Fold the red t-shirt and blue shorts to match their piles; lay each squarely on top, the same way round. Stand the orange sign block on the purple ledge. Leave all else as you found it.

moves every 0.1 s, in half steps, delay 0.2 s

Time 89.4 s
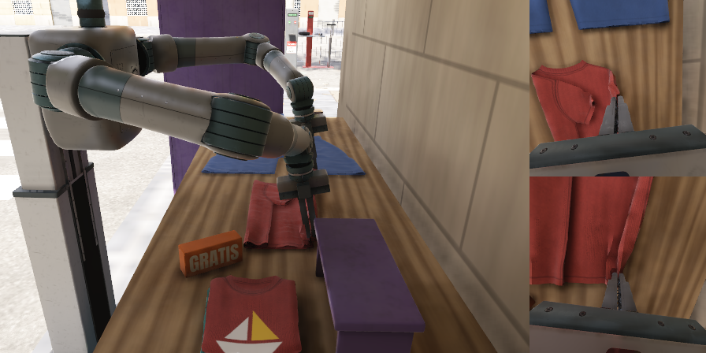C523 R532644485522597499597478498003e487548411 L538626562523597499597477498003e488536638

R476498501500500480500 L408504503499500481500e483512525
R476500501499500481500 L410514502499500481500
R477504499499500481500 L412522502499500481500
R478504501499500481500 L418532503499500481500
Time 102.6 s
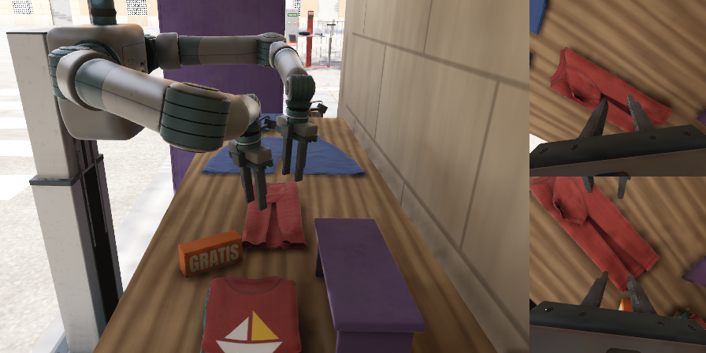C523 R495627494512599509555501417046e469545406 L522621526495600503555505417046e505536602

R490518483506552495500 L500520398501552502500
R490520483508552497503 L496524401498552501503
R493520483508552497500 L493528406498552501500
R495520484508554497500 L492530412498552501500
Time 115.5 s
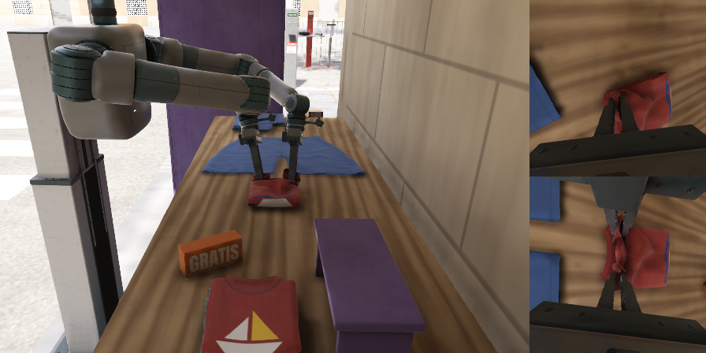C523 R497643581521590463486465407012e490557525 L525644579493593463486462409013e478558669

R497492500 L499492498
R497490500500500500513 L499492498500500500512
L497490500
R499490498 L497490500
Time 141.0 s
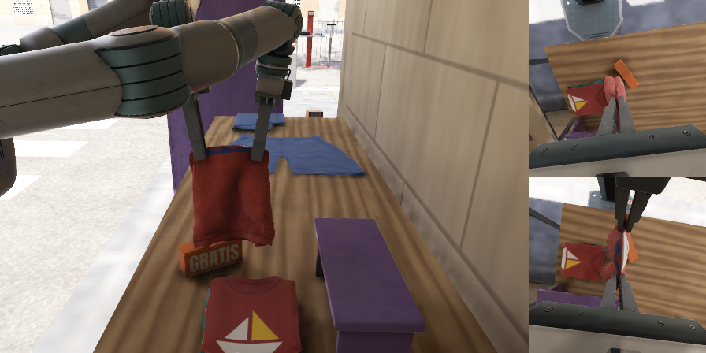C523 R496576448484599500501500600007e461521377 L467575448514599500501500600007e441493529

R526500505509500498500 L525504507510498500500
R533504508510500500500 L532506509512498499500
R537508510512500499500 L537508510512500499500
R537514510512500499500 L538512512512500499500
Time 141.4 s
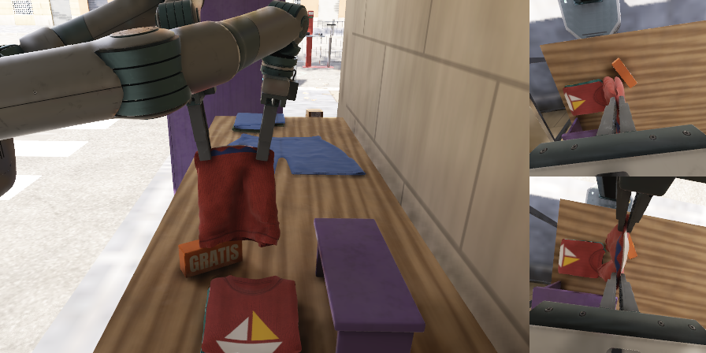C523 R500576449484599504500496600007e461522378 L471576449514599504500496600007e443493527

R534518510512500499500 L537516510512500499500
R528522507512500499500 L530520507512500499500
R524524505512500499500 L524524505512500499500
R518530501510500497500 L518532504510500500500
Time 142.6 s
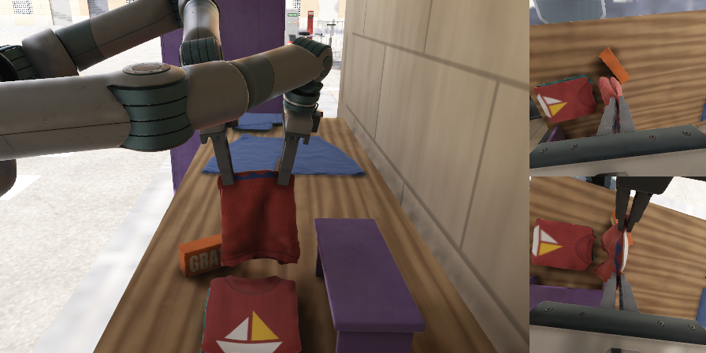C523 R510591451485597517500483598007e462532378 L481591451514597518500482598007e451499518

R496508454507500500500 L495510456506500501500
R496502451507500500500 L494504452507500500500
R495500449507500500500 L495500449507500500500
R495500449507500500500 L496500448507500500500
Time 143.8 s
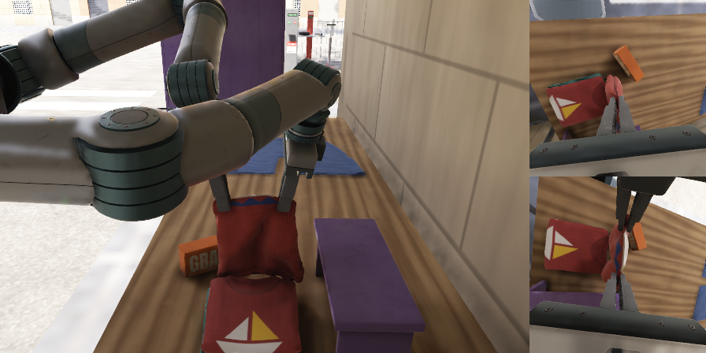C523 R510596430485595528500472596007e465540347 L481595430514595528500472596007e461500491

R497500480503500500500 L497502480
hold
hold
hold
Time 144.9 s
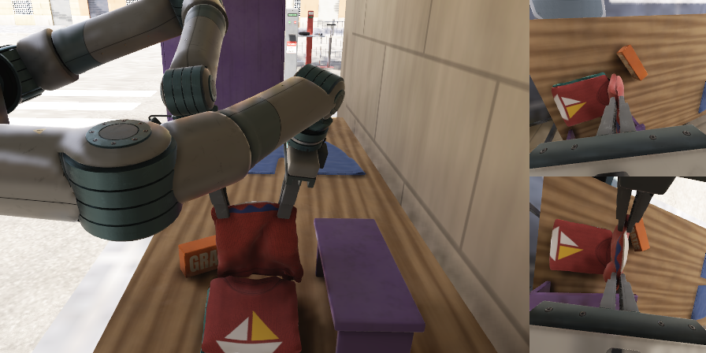C523 R510596426485594530500469595007e464541341 L481596425514594530500470595007e462500483

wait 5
L497498500503500500500
R498502494503500500500 L496502495
R498506487 L496506488504500499500
R497512475507500500500 L497512475506500501500
R496516468509500498500 L497516465507500500500
R496522458512500499500 L496522458510500500500
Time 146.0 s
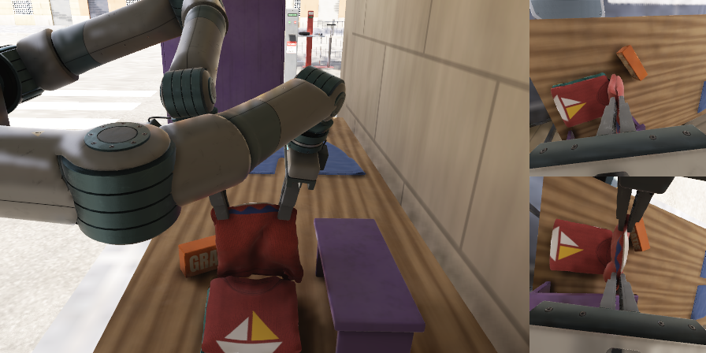C523 R510597425484594531500468595007e464542340 L480597425514594531500468595007e462501482

R496528451513500501500 L497526452512500499500
R496530448513500501500 L498532450514500499500
R496534448513500501500 L496534448514500499500
R498534450513500501500 L495536449514500499500e501532410
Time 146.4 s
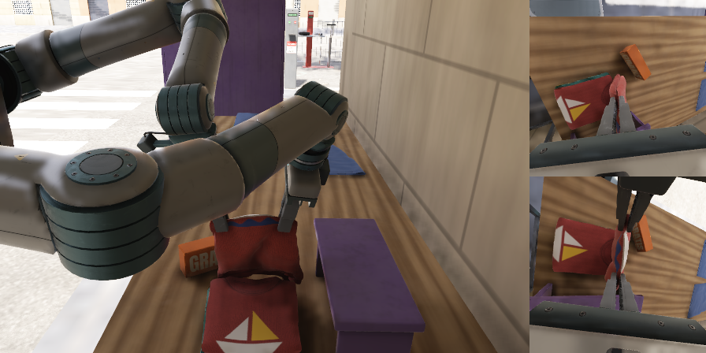C523 R509601417485591538500462592007e462547329 L480601417514592537500462593007e464504469

R496536451513500501500 L496536451512500499500
R496538454513500501500 L494538452512500499500
R496540454514500499500 L496538454512500499500
R497540455514500499500 L497540455513500498500
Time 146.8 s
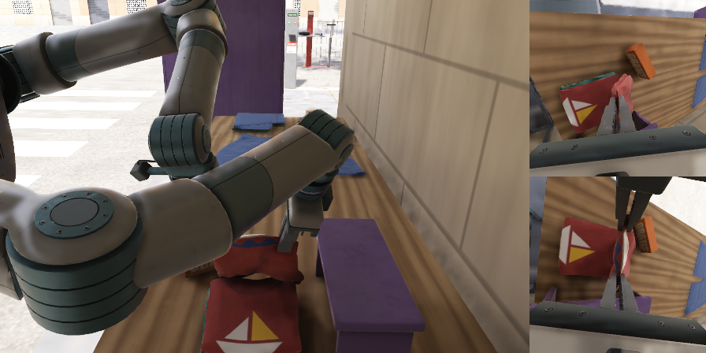C523 R509607409484588544500456590007e459554320 L480607409514589544500455590007e464510455

R497542455514500499500 L498542457514500499500
R498542457513500501500 L498544457514500499500
R496544458512500499500 L496544458512500499500
R498546460512500499500 L498544460512500499500
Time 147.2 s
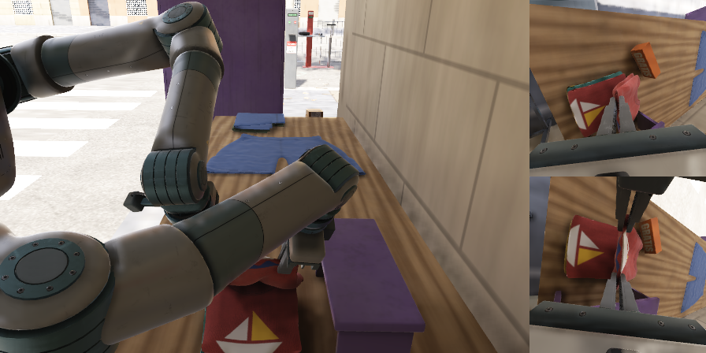C523 R509614402484585551500449586007e455560313 L480614402514585551500449586007e463517443

R499546461512500499500 L497546462510500500500
R497546462510500500500 L497546462509500498500
R497546462510500500500 L497548462509500498500e484576447
R496548464507500500500 L496548464509502498500e482580449
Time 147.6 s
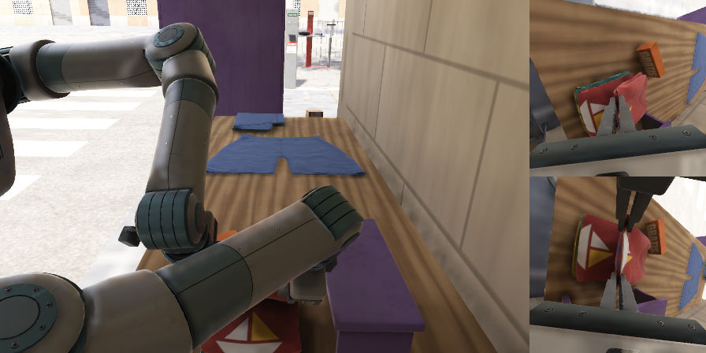C523 R509620396485582555500444583007e452565308 L480620396513582556500444583007e461523434

R498548464507500500500 L497548465507502500500e480574450
R498546467e491522494 L496544468506500498500e476564451
R497538472504500499500e487524492 L499538471504500499500e478560459
R496530478504500499500e489520496 L496530478e484556472
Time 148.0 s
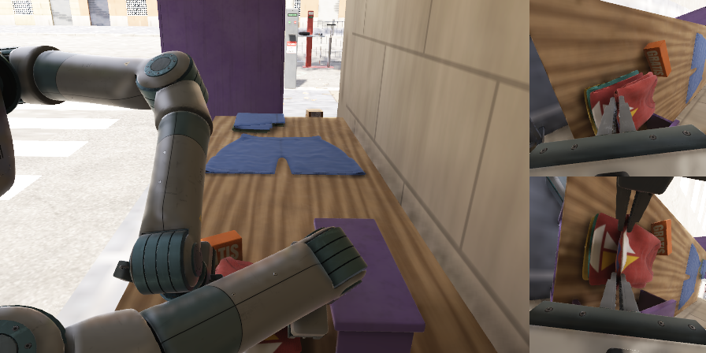C523 R509628390484579559500440580007e448570305 L480628390514579559500440580007e459534426

R497522485 L497524485e489548481
R498512491 L497514492502500499500e491534492
hold
hold
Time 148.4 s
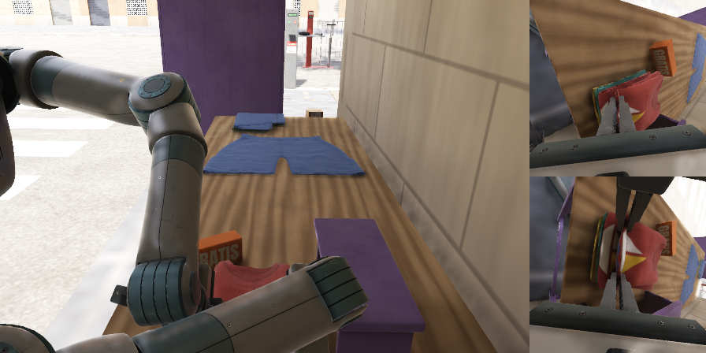C523 R509633386484578561500438579008e446573303 L480633386514578561500439579007e456543421

hold
hold
L498498501
hold
R500498503
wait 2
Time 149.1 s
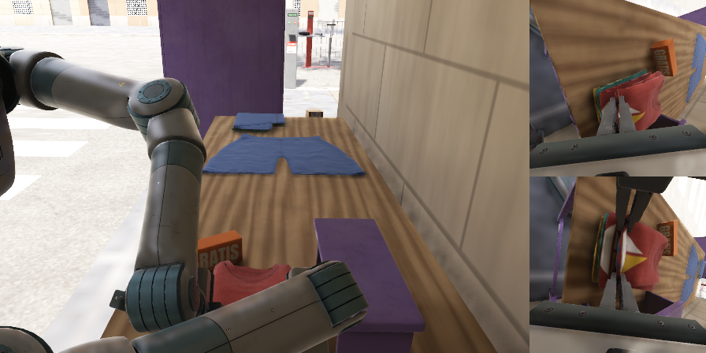C523 R509634386484578561500438579008e446574303 L480634386514578561500438578007e456545420

hold
hold
hold
R497498502
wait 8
R499498498 L497498500
R498498497500500500506 L498498497500500500507
R498496494 L496496495
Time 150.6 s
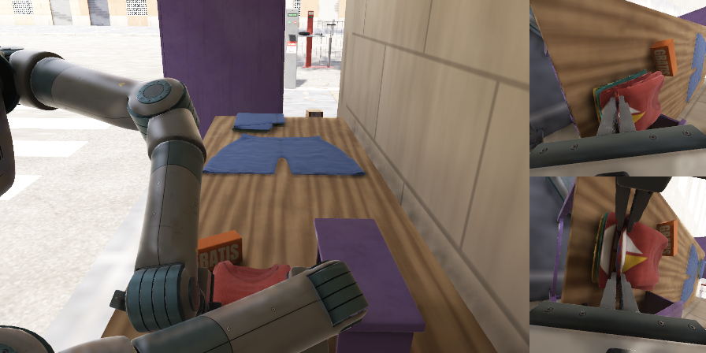C523 R509634386484578561500438579008e446574303 L480634386514578561500438579007e456545420

R498494497500500500511 L498494497500500500510
R499492498 L499492498
R498490501500500500510 L498490501499500498510
R497488502 L498490501
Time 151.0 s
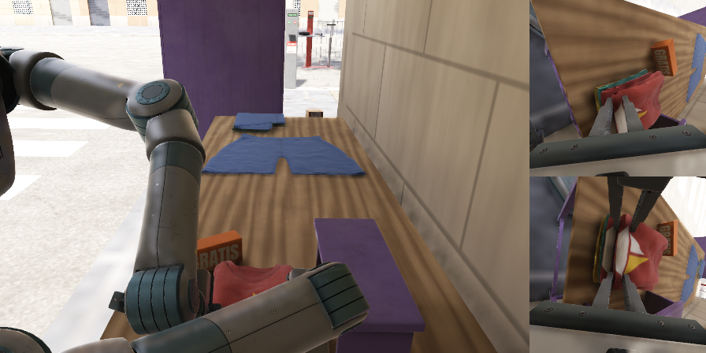C523 R509634385484578561500438579024e446574303 L480634385514578561500438578024e455545419

R496488501 L498488501
R496490495497500500500 L498490497498500501500e500508503
R496490488494500499500 L497490490496500501500
R496488478492500499500 L497490480493500500500
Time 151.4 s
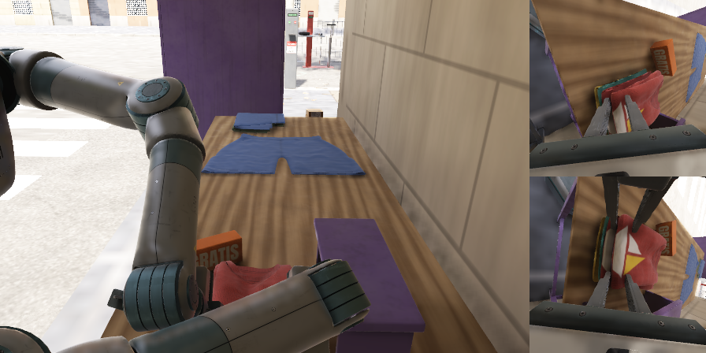C523 R509633385484578561500438579034e446573302 L480633385514578561500438579034e455544420

R496484471488500501500 L496484471488500501500
R497478462484500499500 L494478462483500500500
R496472458480500500500 L495472459480500500500
R496466461476500501500 L494466462476500501500
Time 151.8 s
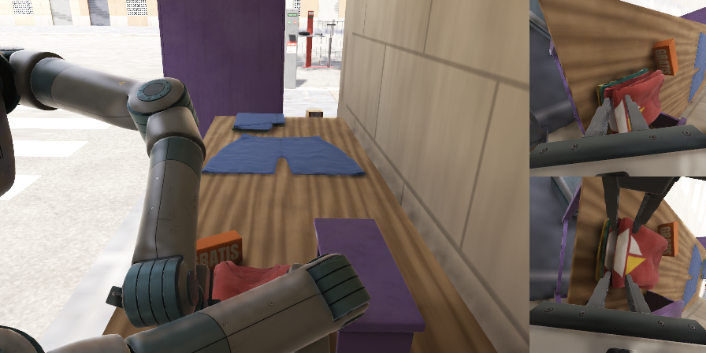C523 R509631381484580558500442581034e445570300 L480631381514580558500442581034e456544420

R495460469473500500500 L496460468473500500500
R496454481471500501500 L496454481470500500500
R496448491470500500500 L497450492470500500500
R496446498468500501500 L497446500468500501500
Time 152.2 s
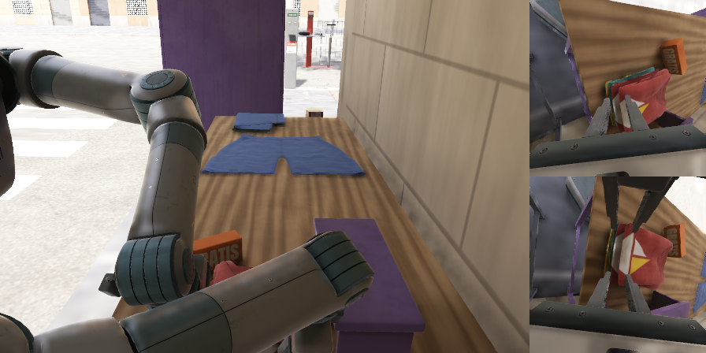C523 R509626375485587547500452588034e447563299 L480626375514587547500453588034e458538424

R496442501467500499500 L497442502468500501500
R494444502468500501500 L494442502468500501500
R495444504470500500500 L494444505470500500500
R494448509471500501500 L493448508471500501500
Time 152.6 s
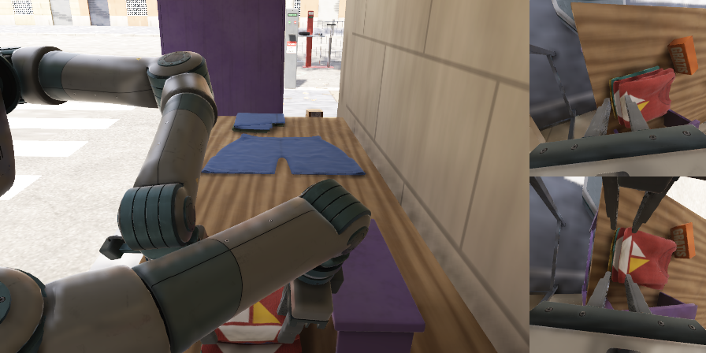C523 R509618374485594532500468595034e451554302 L480618374514594532500468595034e463532437

R495448514473500500500 L496450515473500500500
R493450525473500500500 L495452524474500502500
R495452531473500500500 L494454532474500502500e516478590
R494456536476500501500 L494456536477500502500
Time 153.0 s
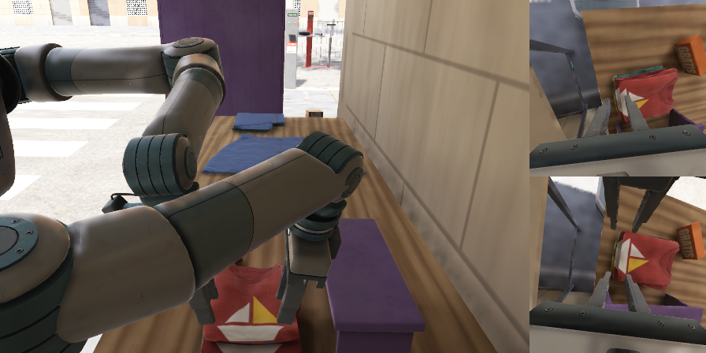C523 R508610376485597517500483598034e455547308 L479610375515598516500483599034e466527449

R494462536478500501500 L496460538480500500500
R495468531483500500500 L497468532483500500500
R496476525 L496476525488500501500
R497484517493500500500 L496486515
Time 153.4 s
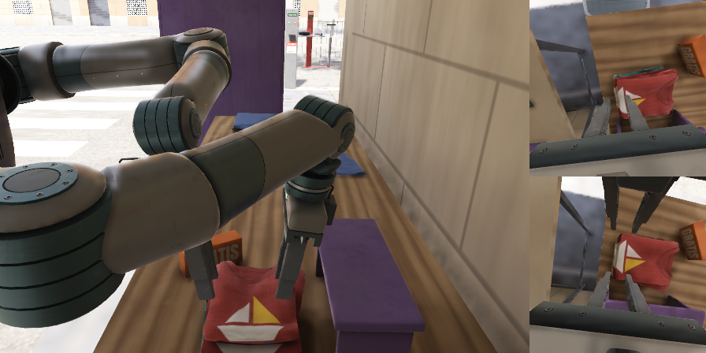C523 R507603381484599504500496600034e459541317 L479603380514599504500496600034e468524463

hold
hold
L497498502
hold
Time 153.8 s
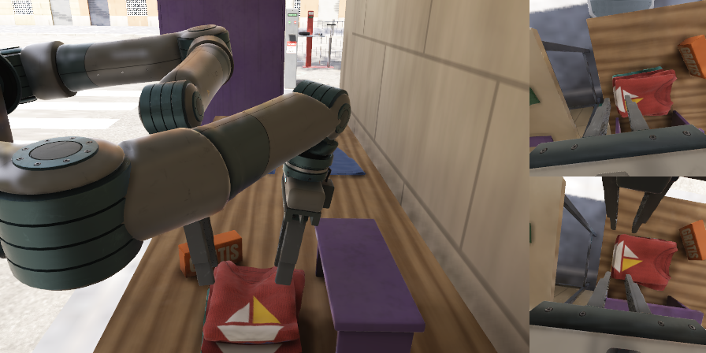C523 R507601383484599500500500600034e460539321 L478601383514599500500500600034e468524467

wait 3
L498498504
hold
hold
L498498504
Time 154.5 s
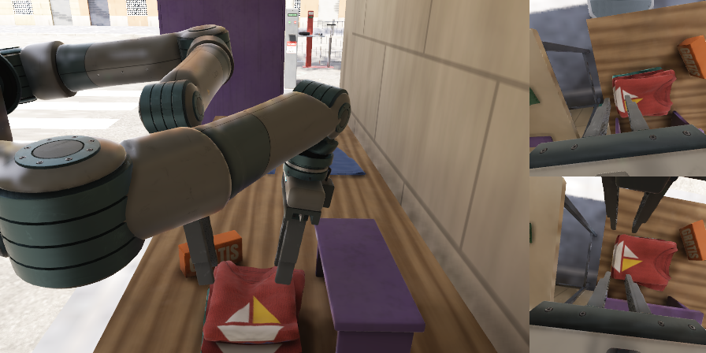C523 R507601383484599500500500600034e460539321 L478601383514599500500500600034e468524467

hold
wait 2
R498498497 L496494511
R498496491500500497500 L493490520
R499496486 L490482537498500501500
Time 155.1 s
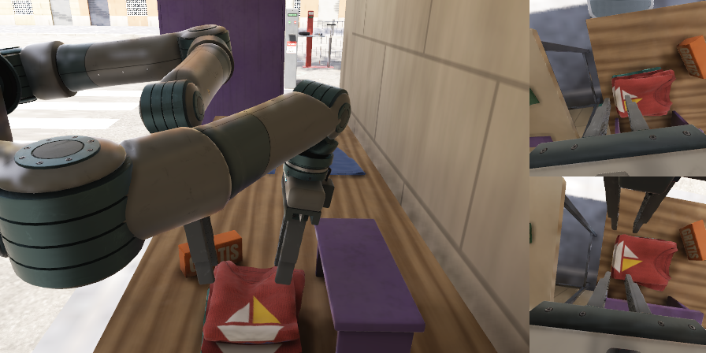C523 R507601383484599500500500600034e460539321 L478601384514599500500500600034e468524468

R500494480499500496503 L488476554500500503503
R500492473499502496500 L486468572499502506500
R503490468500502493500 L484464586
R503490463 L482464597499502506500
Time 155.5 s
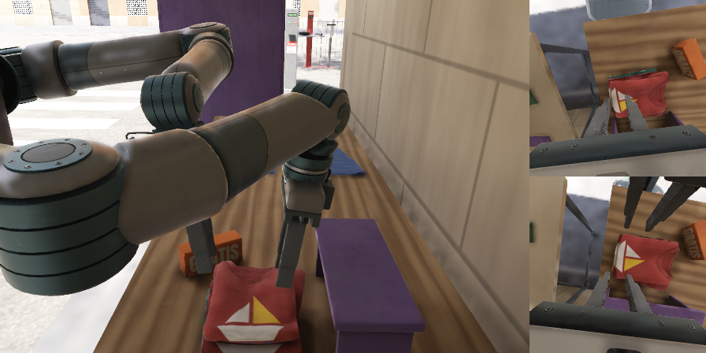C523 R508601381486599500500500600037e460539319 L477599389513599500500500600037e468523472

R503490463500502493500 L481464606502502506500e486480602
R502492462 L483466612502502506500e481480609
R502492462500502493503 L484466616502502506503
R503492460 L483468622500500507500
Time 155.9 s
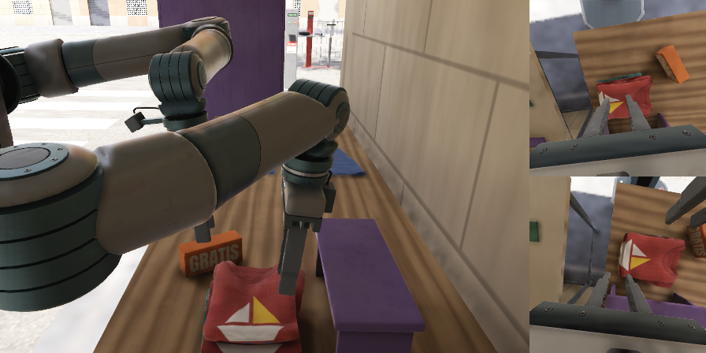C523 R509600374489599500502500600037e457538312 L474593406510600500502500600037e466519491

R503490460500500493500 L484468626500500507500
R503490460500502493500 L486470632500500507500
R503490460500502493503 L485472635502502506500
R503490460500502493500 L486474639502502506500e439498627
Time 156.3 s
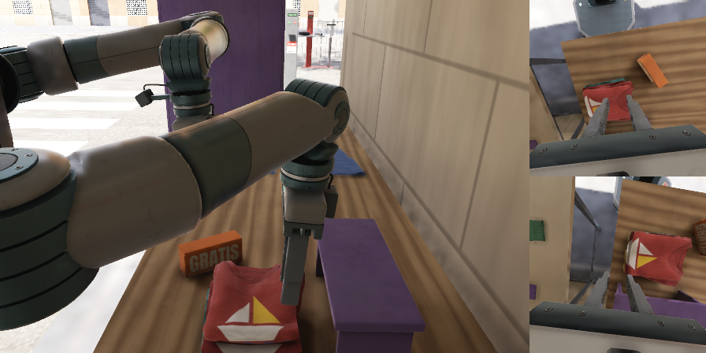C523 R509599368493600500502500600040e455537307 L472588425507600499502501600040e460517510

R503490460 L487476644502502506503e430500628
R502492462500502493500 L487478648502502506500
R502492462 L489480650502502506500
R502492466500502493500 L488482643
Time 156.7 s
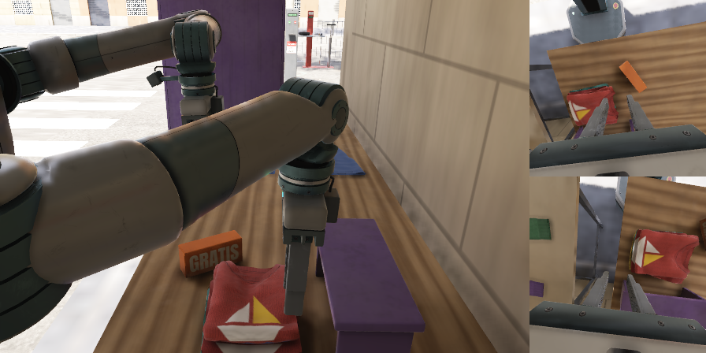C523 R510597362496600500503500600043e452537302 L470584448504600499503500600043e450517531

R502492469499500496503 L489484627501500504500
R501494474499500496500 L490488602501500504500
R500496480 L494490576
L497494547
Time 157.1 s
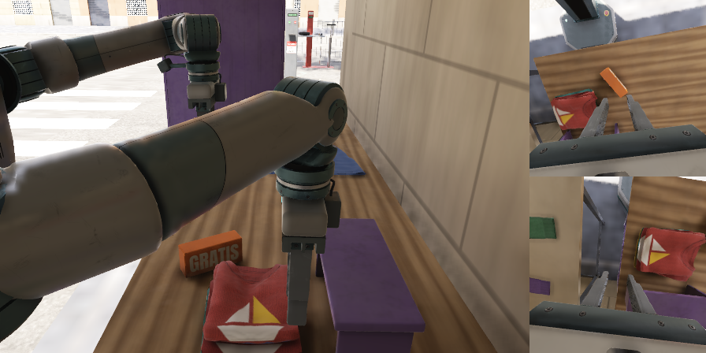C523 R511596357499600500504500600046e450536298 L469582469501600499504501600043e436520548

hold
hold
hold
hold
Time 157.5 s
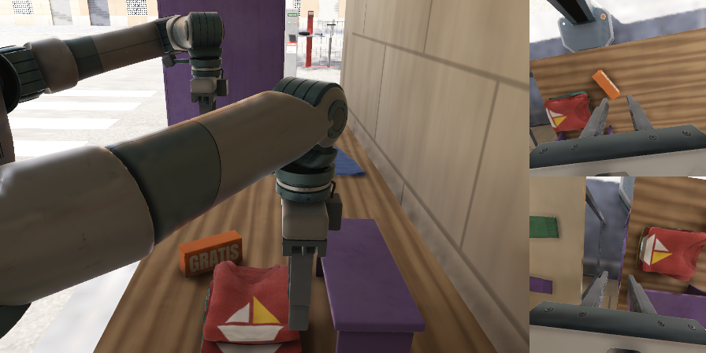C523 R511596355500600500504500600046e449536297 L468581475500600500504500600043e432521552

hold
hold
hold
hold
R498498497 L498498497
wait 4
B500501500
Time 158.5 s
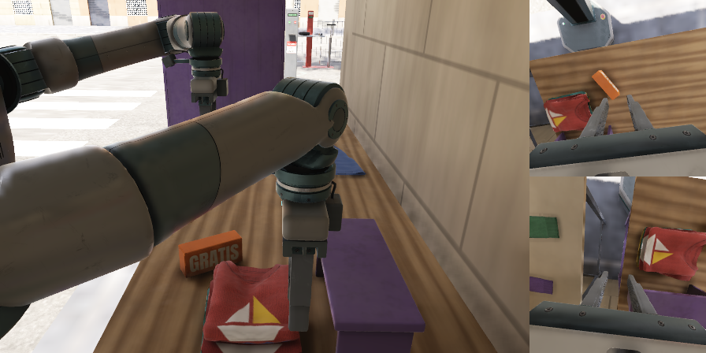C523 R511596355500600500504500600046e449536297 L468581474500600500504500600043e433520551

B501504500
B502509500
L498498501 B503514500
R498498504 B503519500
B504523500
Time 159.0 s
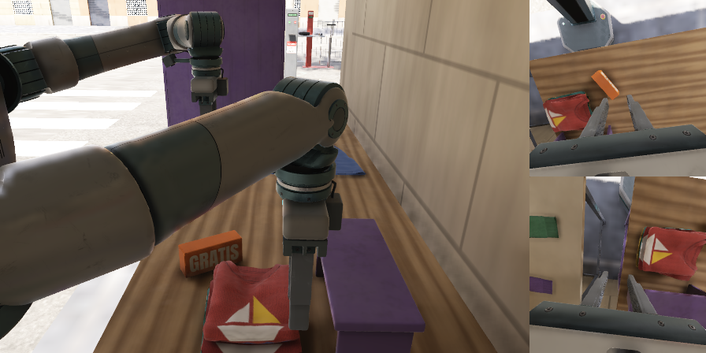C523 R512596357500600500504500600046e450536300 L469581476500600500504500600043e433520554

B505528500
B506532499
B507536499
B508540500
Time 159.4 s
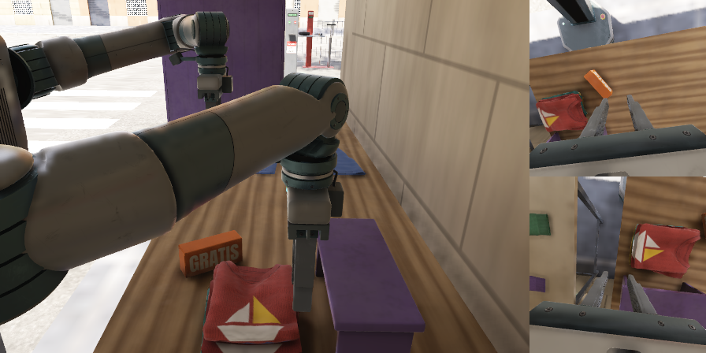C523 R514596367500600500504500600046e452536311 L471581486500600500504500600043e436520566

B508545500
B509549500
B510552500
B510555500
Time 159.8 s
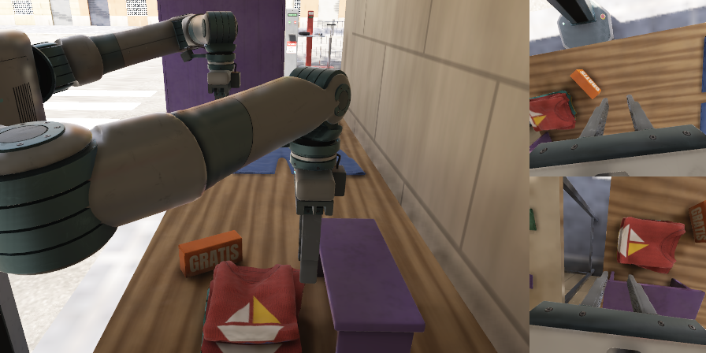C523 R517596381500600500504500600046e455536323 L475581501500600500504500600043e439520578

B511559499
B511562499
B512565500
B512567500
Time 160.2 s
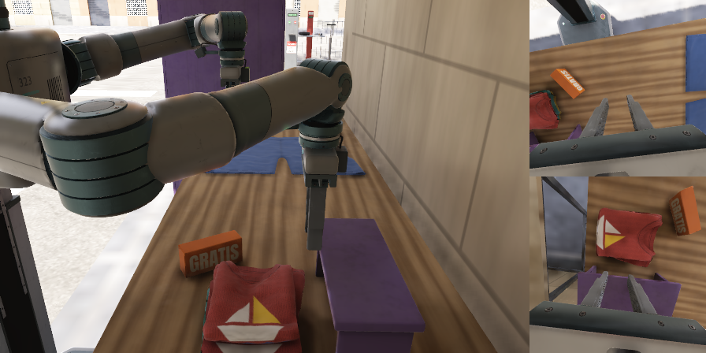C523 R522596404500600500504500600046e460536346 L480581524500600500504500600043e444520601

B513569500
B513571499
B514573499
B514575499
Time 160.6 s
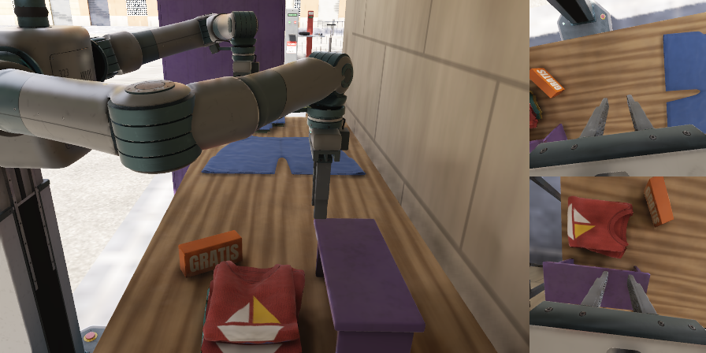C523 R529596436500600500504500600046e468536381 L487581555500600500504500600043e452520636

B514576500
B514577500
B515577500
B515577500
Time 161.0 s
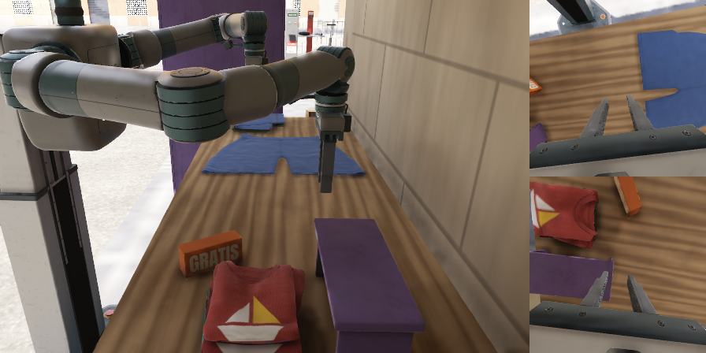C523 R536596466500600500504500600046e475536412 L494581586500600500504500600043e460520667

B514577499
B514577499
B514576499
B514575500
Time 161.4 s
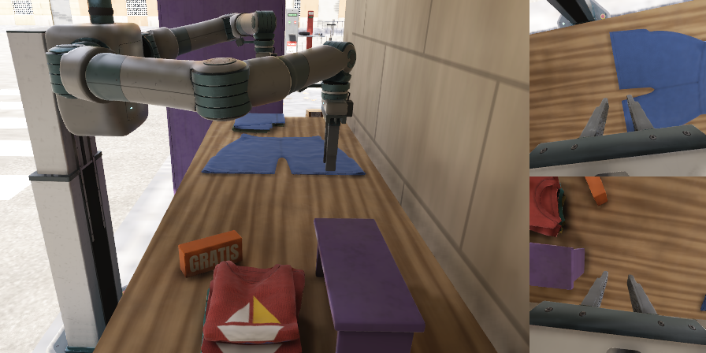C523 R544596498500600500505500600046e482536444 L502581618500600500505500600043e467520699

B514574500
B513572500
B513570499
B513569499
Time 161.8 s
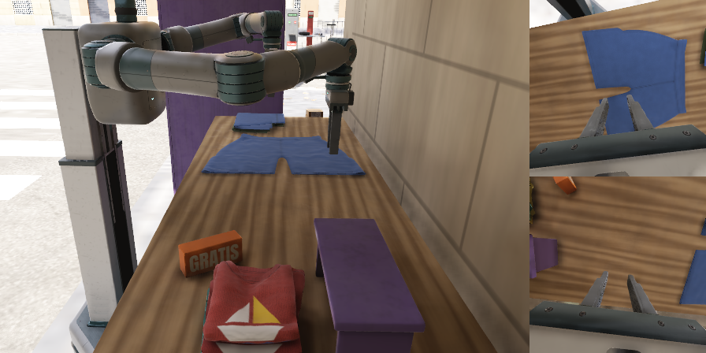C523 R551596529500600500505500600046e489536475 L509581649500600500505500600043e475520730

B513567500
B512564500
B511560500
B510557499
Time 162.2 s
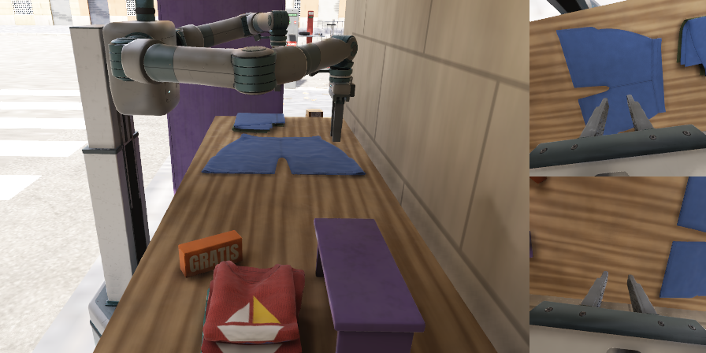C523 R557596557500600500505500600046e496536502 L516581677500600500505500600043e481520758

B510554500
B509551500
B509547500
B508543499
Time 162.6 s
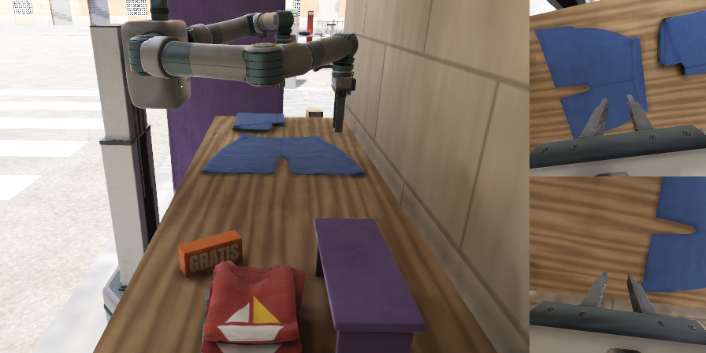C523 R562596578500600500505500600046e499536520 L520581698500600500505500600043e485520775

B507539500
B506534500
B506530500
B505526500
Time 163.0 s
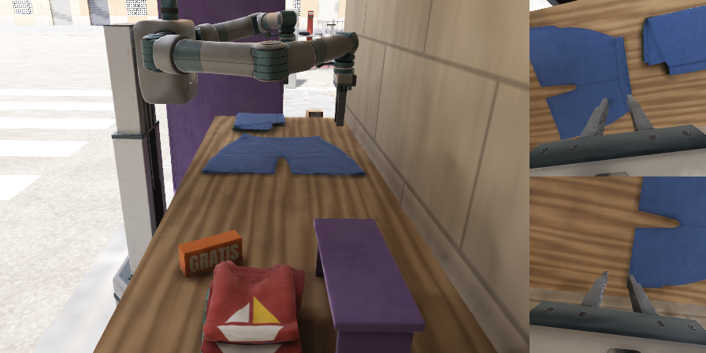C523 R567596598500600500505500600046e504536541 L525581718500600500505500600043e490520797

B504521500
B503516500
B502512500
B501507500
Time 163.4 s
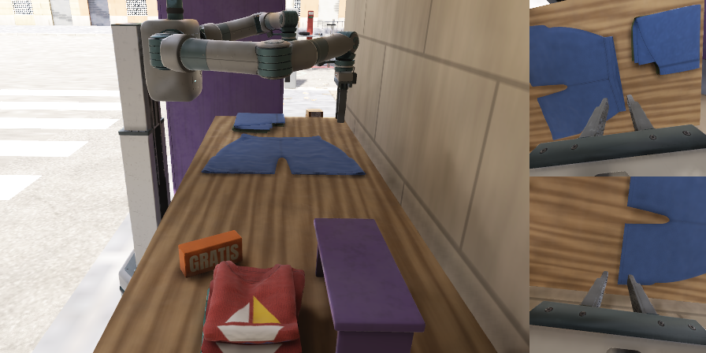C523 R569596608500600500505500600046e507536551 L528581728500600500505500600043e493520806

hold
hold
R500504497500504500500 L504504495500504500500
R506510501500510500500 L512512496500510500500
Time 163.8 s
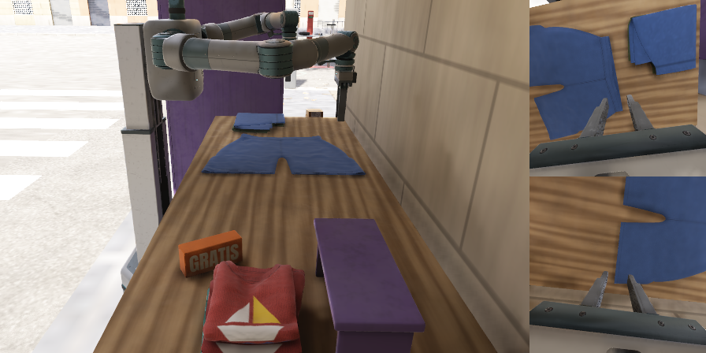C523 R569596611500600500505500600046e507536552 L528581730500600500505500600043e493520808

R511518504500518500500 L522526496500516500500
R518524507500524500500 L531534495500524500500
R522532506500532500500 L540546493500530500500
R525538507500538500500 L547552490500536500500
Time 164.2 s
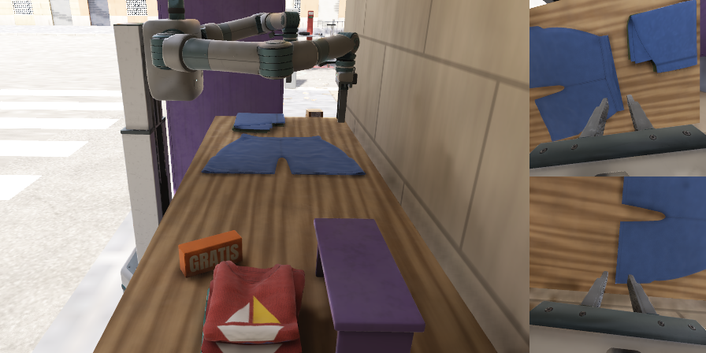C523 R570598610500600500509500600046e507537553 L530583730500600500509500600043e494521807

R528544507500544500500 L552560489502542499500
R529548509500548500500 L555564487502546499500
R530550507499550498500 L553568488500548497500
R529550509500552497500 L553568488499548498500
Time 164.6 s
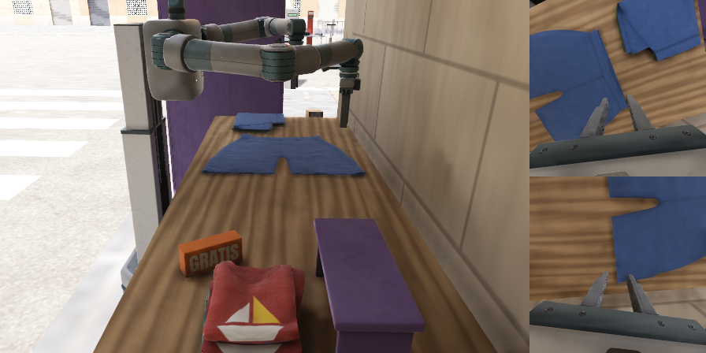C523 R574603612499600500528500596046e509540557 L537591728500600500527500596043e498526804

R529550509500552497500 L552566489499548498500
R528550507502552499500 L547566490499550498500e526528471
R528548507500552500500 L547564490500550497500
R525548504500552500500 L543564491500550497500
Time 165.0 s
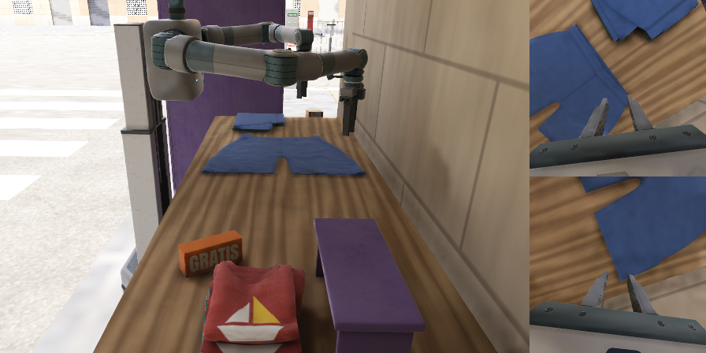C523 R580613613500600500556500583046e512545562 L547603727499600500554501584043e503533799

R524548505499552498500 L541562492500548497500
R521546505499550498500 L537562493500548500500
R521546505499550498500 L535562494500548500500
R521546505502550499500 L534562492500550500503
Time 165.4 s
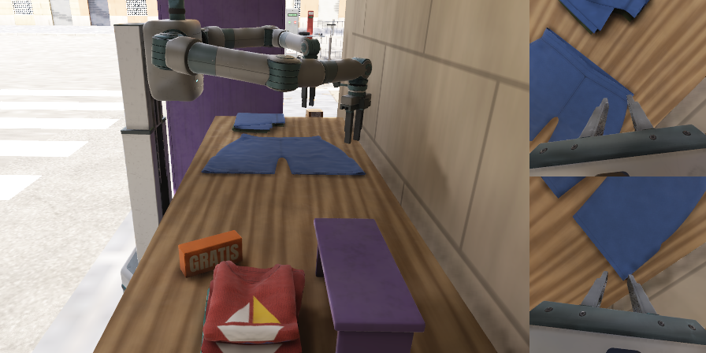C523 R584620614499600500577500564046e514550567 L554613725500600500574500567043e506538795

R520546503502552499500 L530560493500550497500
R517546503502552499500 L528560494500550497500
R514546502499552498500 L524558495500548497500
R514544502499552498500 L522556496500548500500
